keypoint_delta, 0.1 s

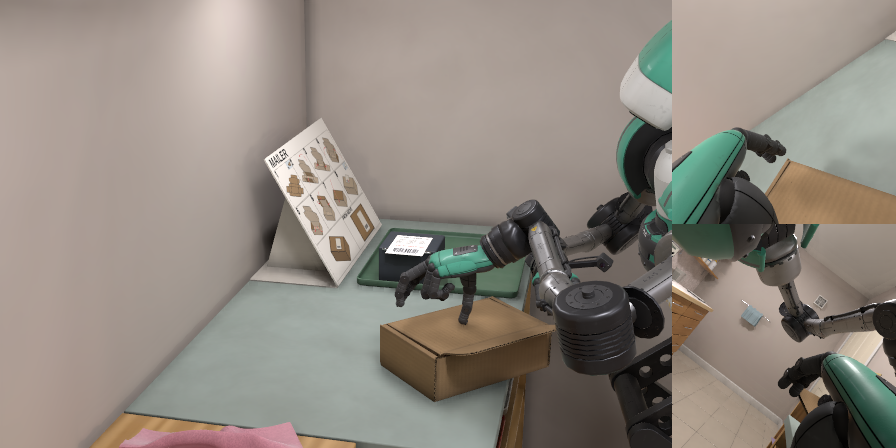R 377 665 1470, -6 70 -71, -5 -71 -70, 71, tips 15 4 124, 24 90 126, 6 89 125, -10 40 66, -22 39 60. L 157 629 1493, -29 96 6, 95 29 -11, 93, tips 16 4 124, 24 -103 125, 7 -104 125, -10 -41 66, -22 -39 59. Base. Camera 736, 0 31 95, 100 1 0

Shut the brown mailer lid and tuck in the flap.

R498501501501504503500497496t500500500i500500500m500500500r500500500l500500500 L500501500503501500495498501t500500500i500500500m500500500r500500500l500500500 B500500500
